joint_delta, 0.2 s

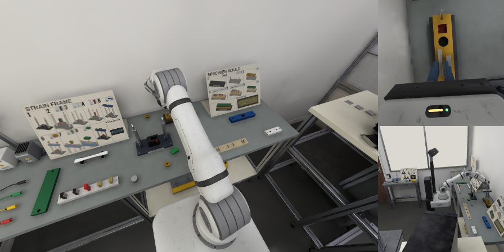R joints -7 56 69 -30 62 -67, 733 -19 80, 0 -44 -90, -100 1 0, 14. Torso joints 554. Base. Camera -1 124 734, 63 -22 -75, -33 -94 0

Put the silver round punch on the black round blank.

R490443546498500474500 B500500500
